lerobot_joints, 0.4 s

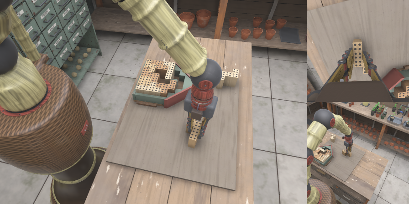R joints -1 30 29 84 0 37 105, 644 10 942, 0 0 -100, -97 25 0, 25. Torso joints 320. Base. Camera 605 -425 1646, -15 60 -78, 98 16 -6
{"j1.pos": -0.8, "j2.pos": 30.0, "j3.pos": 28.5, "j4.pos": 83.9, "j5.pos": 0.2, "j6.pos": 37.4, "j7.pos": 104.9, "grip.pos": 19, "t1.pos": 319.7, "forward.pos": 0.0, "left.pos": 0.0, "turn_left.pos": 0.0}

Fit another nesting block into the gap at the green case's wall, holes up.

{"j1.pos": -7.2, "j2.pos": 23.2, "j3.pos": 27.5, "j4.pos": 88.1, "j5.pos": 0.0, "j6.pos": 41.0, "j7.pos": 109.1, "grip.pos": 1, "t1.pos": 319.7, "forward.pos": 0.1, "left.pos": 0.0, "turn_left.pos": 0.0}
